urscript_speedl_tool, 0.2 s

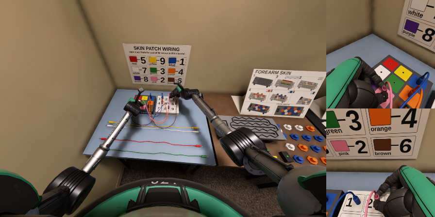R 52 546 573, -63 77 15, 28 4 96, 0, tips 13 37 125, 16 58 126, 6 45 63, -10 43 56, -22 42 52. L -150 545 493, 39 78 49, 82 -5 -57, 0, tips 14 -36 124, 16 -58 126, 7 -45 63, -10 -43 56, -22 -42 51. Base. Head 0 49. Camera 618, 0 77 64, 100 0 0

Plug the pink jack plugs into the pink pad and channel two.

speedl(in_tool([-0.010, 0.002, 0.012, 0.00, 0.00, 0.00]), a=5) # right
rq_move(255) # right
set_thumb([0.000, 0.000, 0.000]) # right
set_index([0.000, 0.000, 0.000]) # right
set_middle([0.000, 0.000, 0.000]) # right
set_ring([0.000, 0.000, 0.000]) # right
set_little([0.000, 0.000, 0.000]) # right
speedl(in_tool([-0.012, 0.000, 0.019, 0.00, 0.00, 0.00]), a=5) # left
rq_move(255) # left
set_thumb([0.000, 0.000, 0.000]) # left
set_index([0.000, 0.000, 0.000]) # left
set_middle([0.000, 0.000, 0.000]) # left
set_ring([0.000, 0.000, 0.000]) # left
set_little([0.000, 0.000, 0.000]) # left
set_base([0.000, 0.000, 0.00])
set_head([0.00, 0.00])
